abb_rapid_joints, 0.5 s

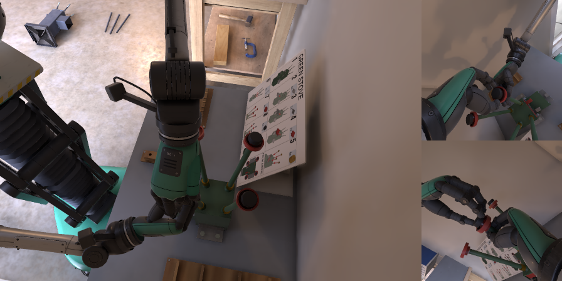R joints 19 5 -34 64 143 -37 -36, 493 113 346, -8 98 18, 99 6 8, 0, tips 17 47 121, 23 53 125, 7 45 122, -10 43 56, -22 42 51. L joints 101 40 -110 95 102 -48 -26, 499 88 404, 8 19 -98, -29 94 16, 31, tips 15 -24 124, 24 -70 125, 7 -70 125, -10 -41 65, -22 -39 59. Torso joints 450. Base. Camera 633 -29 883, -26 42 -87, 84 55 2
T_ROB_R: MoveAbsJ [18.5,4.6,-34.0,64.2,143.1,-36.6,-36.4], vmax, fine, tool0;
T_ROB_R: g_MoveTo 0.0;
T_ROB_R: Set_thumb [17.4,47.5,121.4];
T_ROB_R: Set_index [23.0,53.1,125.2];
T_ROB_R: Set_middle [6.7,44.5,122.2];
T_ROB_R: Set_ring [-10.0,43.4,55.6];
T_ROB_R: Set_little [-21.8,41.6,51.0];
T_ROB_L: MoveAbsJ [100.6,39.7,-110.2,94.6,102.1,-47.8,-25.5], vmax, fine, tool0;
T_ROB_L: g_MoveTo 31.2;
T_ROB_L: Set_thumb [14.9,-24.0,124.1];
T_ROB_L: Set_index [23.8,-70.1,125.4];
T_ROB_L: Set_middle [6.6,-70.3,124.9];
T_ROB_L: Set_ring [-9.9,-40.8,64.9];
T_ROB_L: Set_little [-21.6,-38.9,59.1];
Set_torso [450.0];
Set_base [0.0,0.0,0.0];

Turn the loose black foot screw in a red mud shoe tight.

T_ROB_R: MoveAbsJ [18.3,5.5,-33.5,64.6,143.3,-36.8,-36.0], vmax, fine, tool0;
T_ROB_R: Set_thumb [21.5,80.5,100.2];
T_ROB_R: Set_index [17.9,27.3,110.3];
T_ROB_R: Set_middle [4.5,37.5,118.2];
T_ROB_R: Set_ring [-10.2,43.7,55.3];
T_ROB_R: Set_little [-21.1,40.8,51.8];
T_ROB_L: MoveAbsJ [109.3,37.4,-120.8,109.2,61.2,-49.1,51.7], vmax, fine, tool0;
T_ROB_L: Set_thumb [14.2,-23.5,124.1];
T_ROB_L: Set_index [23.8,-70.2,125.4];
T_ROB_L: Set_middle [6.6,-70.4,124.9];
T_ROB_L: Set_ring [-9.9,-39.8,65.9];
T_ROB_L: Set_little [-21.4,-38.9,60.0];
Set_torso [448.9];
